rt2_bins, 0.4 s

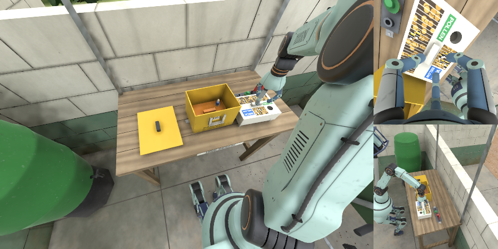R 386 -285 142, -2 -6 -100, -100 5 2, 49, tips 0 -32 147, 29 16 147, -28 17 147. Base. Camera 51 193 602, 52 -14 -84, -25 -97 0

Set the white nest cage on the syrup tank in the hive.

0 128 128 114 128 128 128 167 128 128 128 128 128 128 128 128 128 128 128 128
